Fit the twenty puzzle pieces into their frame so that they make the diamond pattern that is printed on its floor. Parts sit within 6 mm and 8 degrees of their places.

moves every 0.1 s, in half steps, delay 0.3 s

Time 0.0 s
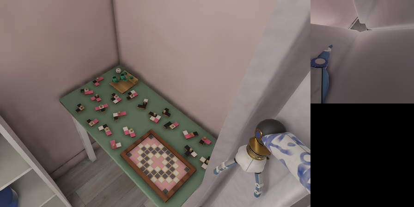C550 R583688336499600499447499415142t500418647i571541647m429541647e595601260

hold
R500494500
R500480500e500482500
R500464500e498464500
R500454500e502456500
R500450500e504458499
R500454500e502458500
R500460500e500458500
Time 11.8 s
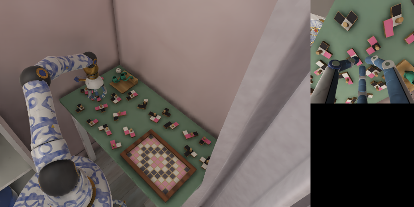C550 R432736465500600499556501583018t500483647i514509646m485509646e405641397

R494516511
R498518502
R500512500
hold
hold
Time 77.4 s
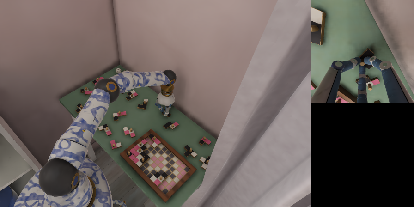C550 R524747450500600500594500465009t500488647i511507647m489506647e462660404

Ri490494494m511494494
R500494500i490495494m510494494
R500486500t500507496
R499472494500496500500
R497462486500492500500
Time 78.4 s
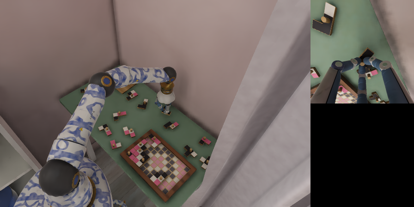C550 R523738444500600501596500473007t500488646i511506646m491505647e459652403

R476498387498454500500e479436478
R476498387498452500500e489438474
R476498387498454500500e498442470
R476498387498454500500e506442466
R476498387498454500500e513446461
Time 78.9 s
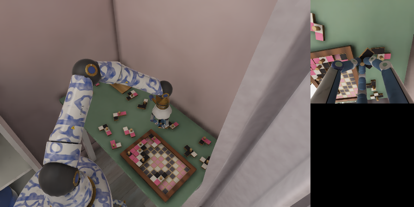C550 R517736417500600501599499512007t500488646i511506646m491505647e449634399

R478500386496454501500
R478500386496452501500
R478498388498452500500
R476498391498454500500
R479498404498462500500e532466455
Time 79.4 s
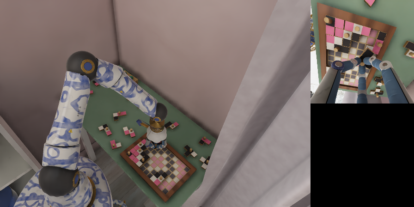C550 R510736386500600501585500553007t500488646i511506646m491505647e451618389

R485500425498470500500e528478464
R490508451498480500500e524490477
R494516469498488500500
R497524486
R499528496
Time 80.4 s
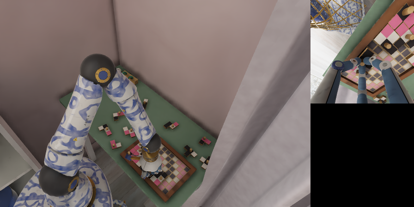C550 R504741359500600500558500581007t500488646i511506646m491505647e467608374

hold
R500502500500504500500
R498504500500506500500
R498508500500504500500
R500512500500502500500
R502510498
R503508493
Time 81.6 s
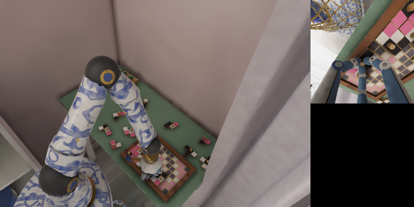C550 R505744358500600500561500579007t500488646i511506646m491505647e470610375

Rt500506497i493496496m507495495
Rt500502499i498499499m502498499
Rt500499500i501500500m499500500
Rt500499500i501501500m499501500
Rt500498500i501501500m499501500
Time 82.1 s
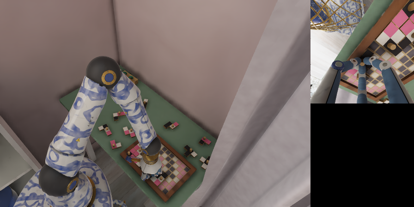C550 R505745358500600500561500579007t500488646i511506646m490505646e470611375

Rt500498500i502501500m498501500
Rt500497500i502501500m497501500
Rt500498500m496502500
Ri501501500m497502500
Rt500499500i501501500
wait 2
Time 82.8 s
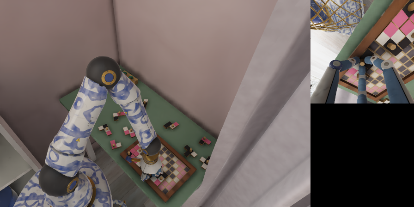C550 R505745358500600500561500579015t500484646i514508646m487507647e470611375

hold
R500496500
R500490500
R500482500
R502478500
R506484501500504500500
R515492503500510500500
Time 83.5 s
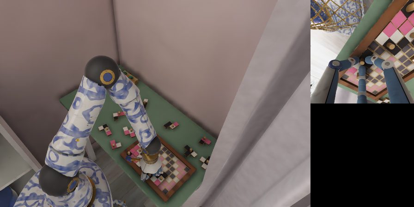C550 R505744358500600500561500579018t500483646i515508646m485508647e469610375

R534490510500524500500
R556484515500538500500
R582488523500556500500e510544541
R603496527500572500500e525564546
R612500529500578500500e538572539
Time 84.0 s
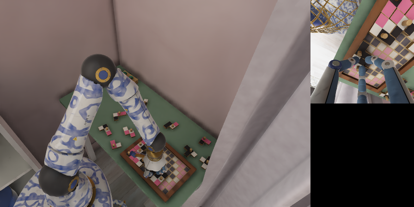C550 R510740360500600500571500571018t500483646i515508646m485508647e467610376

R614502529500578498500e546574528
R614502529502578498500e551574519
R612502529502578498500
R612502529502578498500
R610502529502576498500
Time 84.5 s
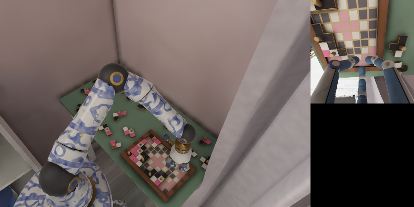C550 R536738367499600499598501518018t500483646i515508646m485509647e474626386

R594502524502566498500
R575504518502552498500
R552506514504536497500
R532512508504522497500
R515516503
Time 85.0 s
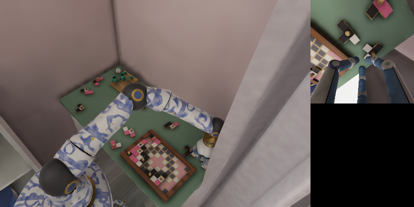C550 R566738375499600499585500447018t500483646i515508646m485509647e490646385

R504520501
R500514500
Re499508504
R500500500
hold
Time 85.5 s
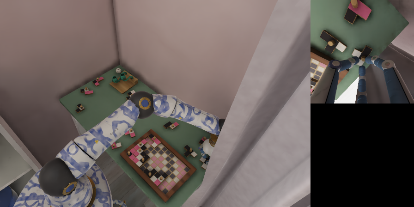C550 R572742376500600500576500436018t500483646i515508646m485509647e496653381

hold
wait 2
R502504498
R506510497
R504516497
R502520500
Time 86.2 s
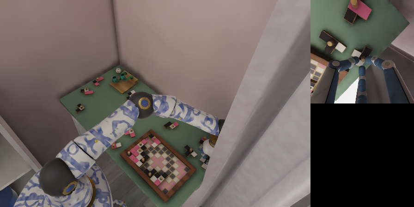C550 R572743376500600500577500436018t500483646i515508646m485509647e496654382

R500516502
R500508500t500502500i498499500m503499500
R500504500t500505500i496498500m505497500
hold
Rt500505500i496498500m505497499
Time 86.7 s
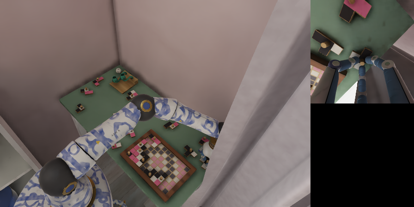C550 R573747376500600500577500436018t500483646i515508646m485509647e497656381

Rt500505500i496497500m505497499
Rt500501500i499499499m502499499
Rt500503498i494497497m506496497
Rt500507496i490495494m510494494
R500498500t500508495i489494493m511494493
R500492500i490494494
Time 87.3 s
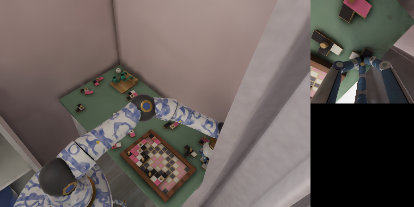C550 R573747376500600500577500436009t500488647i511506647m489506648e497657381

R498486500t500507496
R496474499500498500500
R492460500500490500500i491495495
R482454500500476500500
R471456498500462500500
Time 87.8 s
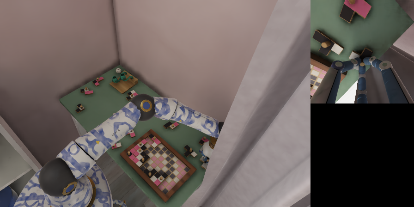C550 R573746376500600500577500436007t500489646i510506646m490505646e497656381

R455470497498446500500e461456520
R442488497498432500500e459458520
R438498498500424500500e460454514
R438500496500424502500e463454507
R436498496498424502500
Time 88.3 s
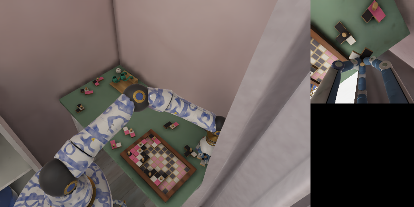C550 R566736375500600500591500459007t500489646i510506646m490505646e490645384

R436498498498422500500
R436498496500422500500
R436498496500424502500
R438498496498424502500e469458490
R438498498498422500500e471460487
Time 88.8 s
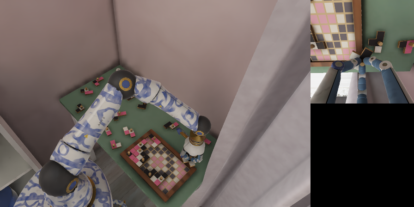C550 R549736374501600500595499530007t500489646i510506646m490505646e480631386

R438500496498424500500e474458483
R436500496500424502500e477456478
R438498498500424502500
R438498496498424500500
R436498496498424500500
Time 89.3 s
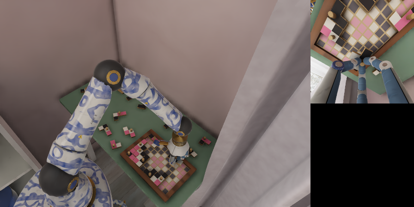C550 R533736374501600500558500582007t500489646i510506646m490505646e472618381

R436498496500424502500
R438500496500424502500
R440500496500426502500
R447498498500436500500e484480479
R459500498498452500500e486486489
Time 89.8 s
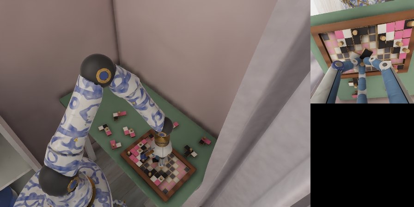C550 R514736372501600500482500598007t500489646i510506646m490505646e467607373

R471508500498468502500e499496494
R485516499500480502500
R494524499m509495495
R496528501500498500500
R500520500
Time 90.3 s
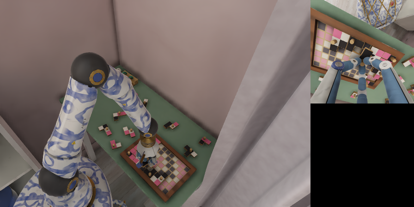C550 R501736372500600500435500576007t500489646i510506646m490505646e464602367

hold
R500500500
hold
hold
hold
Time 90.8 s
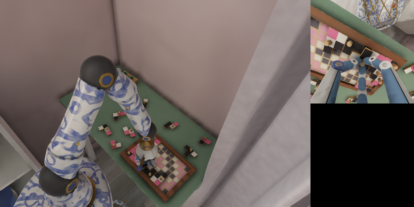C550 R501741371500600500432500573007t500489646i510506646m490505646e469605368

hold
R502500500500498500500
R502504500500496500500
R502510500
R500512500
R498510500
R496508499500498500500
R496508499
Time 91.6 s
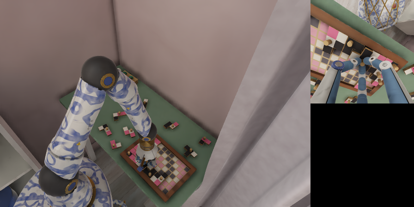C550 R501742371500600500430500572007t500489646i510506646m490505646e470605368

R498506500
R500504500
hold
hold
Rt500506497i493496496m507496496
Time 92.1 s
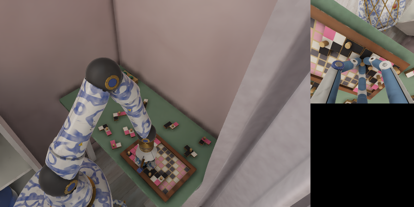C550 R500745371500600500430500571007t500489646i510506646m490505646e472607368

Rt500502499i497498499m502499499
Rt500499500i501500500m499500500
Rt500499500i501501500m499501500
Rt500498500i502501500m499501500
Rt500498500i502501500m498501500
Rt500497500i502501500m498501500
Ri502501500m497501500
Rt500498500m498501500
hold
Rt500499500m499501500
hold
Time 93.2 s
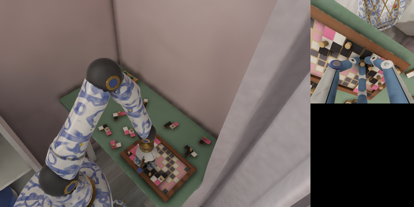C550 R500745371500600500430500571015t500484646i514508646m486508647e472607368

hold
R500494500
R500488500
R498482500
R498478502
R499484506
R497492515
R495488536500502500500
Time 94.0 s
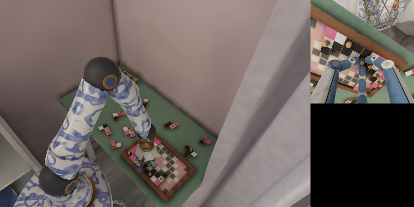C550 R500744371500600500430500571018t500483646i514508646m485508647e470605368

R487482558500504500500
R480486585500506500500e445510543
R476496607500508500500e442522556
R474502615500508500500e446530556
R474502617500508500500e450532548
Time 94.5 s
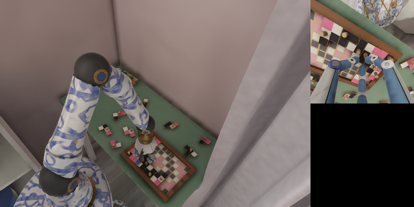C550 R499739379500600500431500573018t500483646i514508646m485508647e463604371

R474500617502508500500e454536546
R472500618502508500500
R472500616502508500500
R474498615502508500500
R476482615502508500500
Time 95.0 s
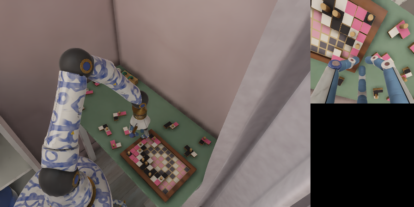C550 R492738409500600499437501578018t500483646i514508646m485509647e448612385

R474464615502508502500e473536528
R474450615502508502500e478536525
R474446617502508500500e491540524
R476444617502508500500e503548526
R477446613502506502500e516558528
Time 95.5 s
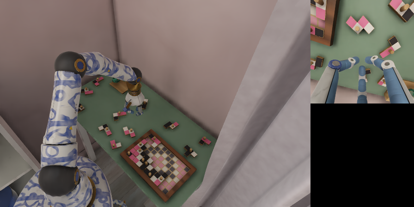C550 R485734441500600499443501582018t500483646i514508646m485509647e439624395

R480464596502506502500
R486490576502506500500
R492532551
R494562530502502502500
R499558515
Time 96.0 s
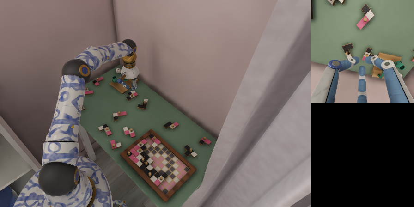C550 R477721471500600499449501586018t500483646i514508646m485509647e440638402

R501540504
R502530500
R502528500
R502530500
R500530500
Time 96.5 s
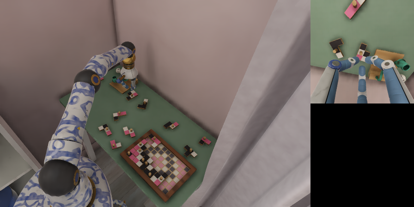C550 R476732479500600499450501587018t500483646i514508646m485509647e445653406

R500530500
R500530500
R500518500
R500506500
hold
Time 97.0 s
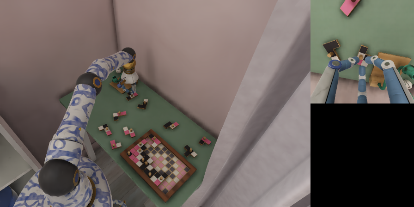C550 R476739479500600500450500587018t500483646i514508646m485509647e445657407

hold
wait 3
R506498501
R513500502
R510506500
R502512500
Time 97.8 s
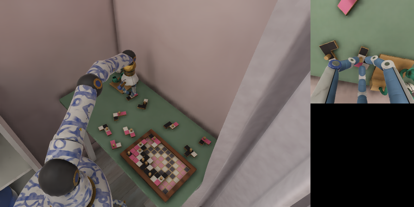C550 R476743479500600500450500587018t500483646i514508646m485509647e446658407

R500516500
R500518500
R500516500
R500510500t500502500i498499500m503499500
Rt500504500i496498500m505498500
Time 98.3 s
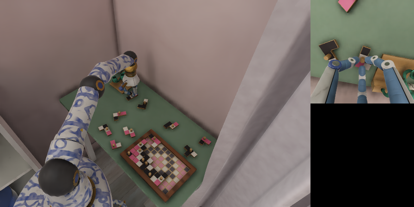C550 R477744479500600500450500587018t500483646i514508646m485509647e447661407

hold
Rt500504501i496498500m505497500
R500500500t500504501i496497500m505497500
Rt500500499i499499499m501499499
Rt500503497i495497496m505497496
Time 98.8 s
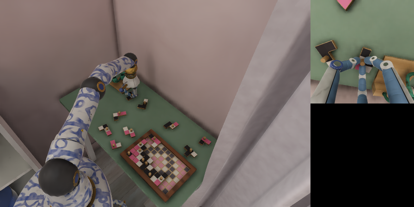C550 R478747479500600500450500587011t500486646i512507647m488507647e448663407

Rt500506496i491495494m509494494
R500498500t500508496i490495494m511494494
R500492500
R500480500m509495495
R501438494500502500500
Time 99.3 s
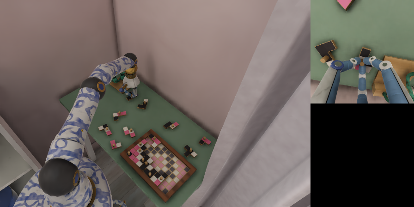C550 R478747479500600500450500587008t500487646i510505646m490506646e448663407

R505398485500506500500
R510394466500516500500e470406483
R517418442498526500500e463406477
R524474416498538500500
R532528392498548500500
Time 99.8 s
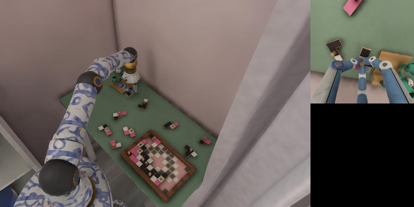C550 R478735478500600500452500588007t500488646i510505646m490506646e446652406

R534554383498552498500
R532552384498552498500
R534532381498552498500e494466481
R536510381498552500500e498464478
R536500381498552500500e504462477
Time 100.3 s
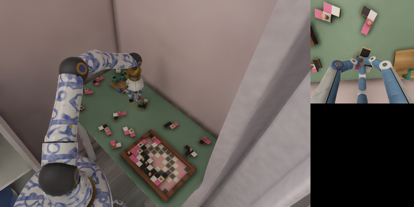C550 R485731454500600501487499599007t500488646i510505646m490506646e438632399

R534498383498552500500e510464478
R534498383498552498500
R536498383498552498500
R536498383498552500500
R534500385498550500500e531482482
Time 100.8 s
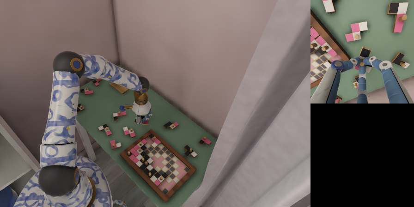C550 R494736422500600501536499593007t500488646i510505646m490506646e439621393

R528500405498542500500e526490489
R522500424498534500500e525494491
R516506448498524500500e522500496
R510516467498514500500e517508503
R503524485i492495496m509494495
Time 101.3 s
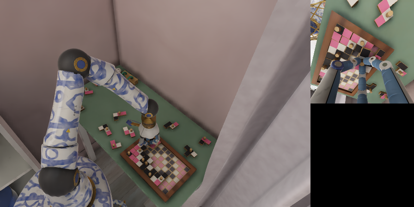C550 R502736394500600501571500570007t500488646i510505646m490506646e447615387

R499528496
R500520500
hold
hold
hold
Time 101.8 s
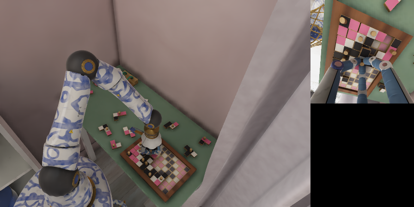C550 R505740384500600500581500558007t500488646i510505646m490506646e452617388

R500500502
hold
hold
hold
R502500500500504500500
R504502501500506500500
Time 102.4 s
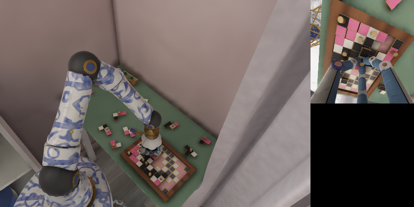C550 R505742384500600500581500558007t500488646i510505646m490506646e453617388

R502508502
R500512502
R498510500
R496508499502498500500
R496508499
R498506498
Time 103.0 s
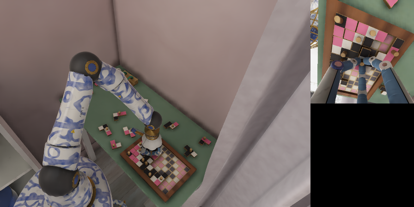C550 R506743384500600500583501556007t500488646i510505646m490506646e454619389

R500504500
hold
R500500500
hold
Rt500506497i494496497m507496496
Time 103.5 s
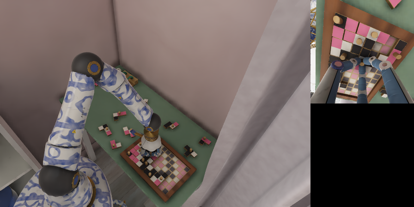C550 R505745384500600500582500557007t500488646i510505646m490505646e455619389

Rt500502499i498499499m502498499
Rt500499500i501500500m499500500
Rt500499500i501501500m499501500
Rt500498500i502501500m498501500
Rt500498500i502501500m498501500
Rt500497500i502501500
Rt500499500i502501500m497502500
Rt500499500i502501500
Ri501501500
hold
Rt500499500
hold
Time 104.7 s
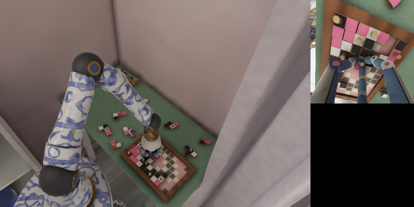C550 R505745384500600500582500557017t500484646i514508646m486508646e455619389

Ri501501500
R500494500
R500488500
R500482500
R500480500
R494484503
R485492509498498500500
R468488525498496500500
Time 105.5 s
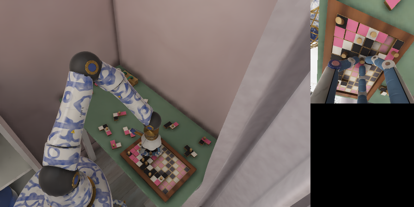C550 R505742384500600500582500557019t500483646i515509646m485509647e454618388

R449482541500494500500
R423486556500492500500e425488501
R406496570500490500500e413496503
R393500578500490500500e410498499
R393500578500490500500e414502497
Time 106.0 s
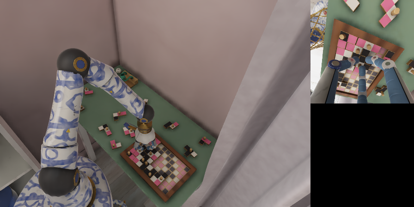C550 R496738391500600500580500560019t500483646i515509646m485509647e446614387

R395500576500490500500e419506493
R395500576502488502500e423510493
R393500576502488502500e427516492
R395500578500488502500
R395502578500490500500
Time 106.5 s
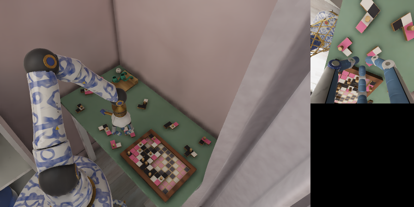C550 R468738411501600499574500567019t500483646i515509646m485509647e422615387

R395500578502490500500
R393500576502488502500
R395500576500488502500e451538499
R395502576500490502500e454544503
R396502573500490502500e464544505
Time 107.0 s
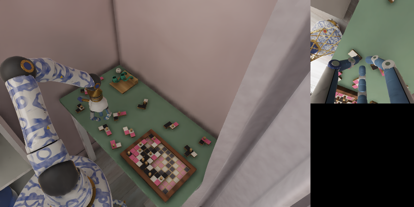C550 R439738432501600500567500575019t500483646i515509646m485509647e403621385

R415500564502490502500e475538507
R434500550502492502500
R456506535
R474512521502498502500
R489516508
